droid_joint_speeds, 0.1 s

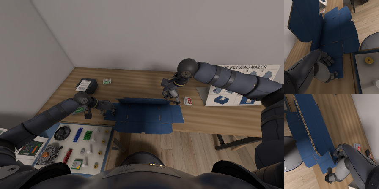R joints 78 49 -80 118 79 -89 39, 415 -168 180, -43 -24 -87, 76 44 -49, 29, tips 16 16 107, 16 78 108, 6 43 75, -10 40 66, -22 39 60. L joints 26 58 -47 108 76 -60 -33, 422 227 20, -8 9 -99, -38 92 11, 30, tips 15 -25 124, 21 -70 125, 4 -70 125, -12 -70 122, -28 -72 109. Torso joints 725. Base. Head -1 52. Camera 123 -2 629, 61 -1 -79, -1 -100 0

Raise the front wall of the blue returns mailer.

[0.08, -0.22, 0.11, -0.58, -0.09, -0.03, 0.29, 0.70, 0.000, 0.000, 0.000, 0.000, 0.000, 0.000, 0.000, 0.000, 0.000, 0.000, 0.000, 0.000, 0.000, 0.000, 0.000, 0.00, 0.00, 0.00, 0.00, 0.00, 0.00, 0.00, 0.62, 0.000, 0.000, 0.000, 0.000, 0.000, 0.000, 0.000, 0.000, 0.000, 0.000, 0.000, 0.000, 0.000, 0.000, 0.000, 0.000, 0.000, 0.000, 0.00, 0.00, 0.00]
